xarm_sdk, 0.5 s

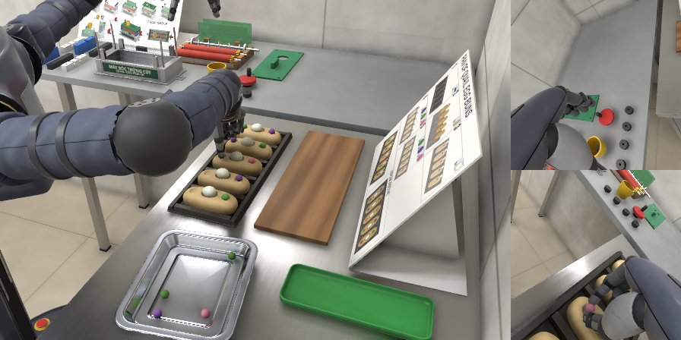R 480 -56 49, 0 0 -100, 26 97 0, 1, tips 15 34 124, 16 58 126, 6 43 69, -10 41 61, -21 40 55. L 501 280 254, 0 0 -100, -100 0 0, 96, tips 15 12 123, 21 -106 124, 4 -106 125, -13 -107 122, -28 -104 102. Camera 291 -941 605, 24 79 -56, 96 -30 -1
right.set_servo_cartesian([479.6, -55.7, 48.8, 179.8, 0.2, 165.0])
right.set_gripper_position(9)
right.move_thumb(14.8, 34.5, 124.1)
right.move_index(15.8, 57.6, 125.7)
right.move_middle(6.4, 43.4, 68.7)
right.move_ring(-9.6, 41.1, 60.8)
right.move_little(-21.4, 40.0, 54.8)
left.set_servo_cartesian([500.6, 280.0, 254.4, 179.9, 0.0, -89.9])
left.set_gripper_position(850)
left.move_thumb(15.1, 12.0, 123.1)
left.move_index(21.1, -105.7, 124.2)
left.move_middle(4.0, -106.2, 125.3)
left.move_ring(-12.5, -106.9, 121.5)
left.move_little(-28.1, -104.4, 102.2)

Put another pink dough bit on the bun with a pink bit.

right.set_servo_cartesian([479.6, -55.5, 48.7, 179.8, -0.3, 165.0])
right.set_gripper_position(64)
right.move_thumb(15.2, 29.1, 124.3)
right.move_index(15.7, 62.2, 125.9)
right.move_middle(6.3, 43.3, 68.4)
right.move_ring(-9.7, 41.3, 60.7)
right.move_little(-21.2, 40.0, 54.6)
left.set_servo_cartesian([500.6, 280.1, 254.3, 179.9, 0.0, -89.9])
